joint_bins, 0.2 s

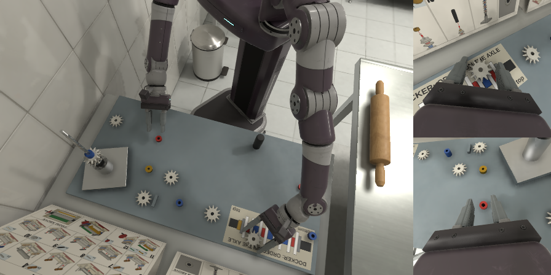R joints -28 50 94 2 130 19 35, 493 107 76, 49 55 -67, 75 -67 1, 39. L joints 62 90 34 14 72 46 59, 452 602 37, 74 -6 -67, -8 -100 0, 64. Torso joints 817. Base. Camera 593 533 849, -26 -33 -91, -80 61 1

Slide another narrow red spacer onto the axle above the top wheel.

128 128 128 128 128 128 128 105 128 128 127 128 128 128 128 103 128 128 128 128
